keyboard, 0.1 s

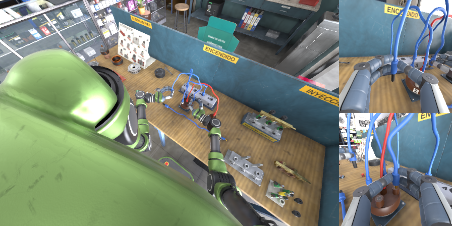R 184 702 494, -18 1 98, 98 -8 18, 8, tips 0 -13 144, 12 12 146, -12 13 147. L 18 672 563, 81 4 58, 58 -1 -81, 7, tips 0 11 142, 12 -12 145, -12 -15 145. Base. Camera 827, 0 88 48, 100 0 0

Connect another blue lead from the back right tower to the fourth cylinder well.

R> a1 f2 w4 x8 L> x7
